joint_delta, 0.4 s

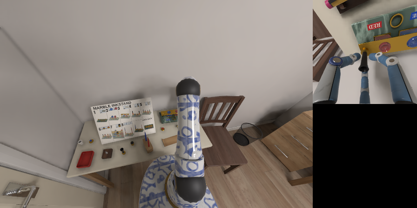R joints 12 45 -20 87 21 39 -82, 587 -253 923, 19 -11 -98, 74 67 7, 25, tips 0 -21 147, 17 10 146, -18 10 147. Torso joints 571. Base. Camera 20 132 1599, 69 -16 -70, -23 -97 0

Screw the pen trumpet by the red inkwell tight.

R539477563535441442308500t500500500i500501500m500500500 B500500500
